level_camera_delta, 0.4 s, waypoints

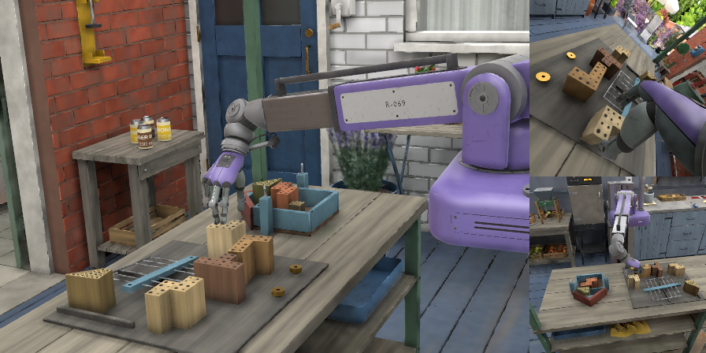R -105 559 1649, 0 100 0, -46 0 -89, 78, tips 15 1 122, 24 94 122, 7 94 123, -9 31 78, -19 32 70. Base. Camera 674, -1 28 96, 100 5 0

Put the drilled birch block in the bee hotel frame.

R500539501500500500501t500499500i500500500m500501500r500500500l500500500
